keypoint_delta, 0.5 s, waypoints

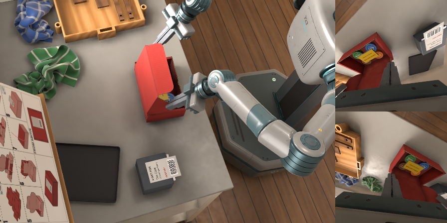R 121 1453 869, -48 85 -22, 53 7 -85, 2. L 172 1452 626, -53 85 1, -15 -8 -99, 2. Base. Camera 1616, 10 92 38, 99 -11 0

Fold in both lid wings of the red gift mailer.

R517501458494499534475495536 L497500545512502467495498457 B500500500
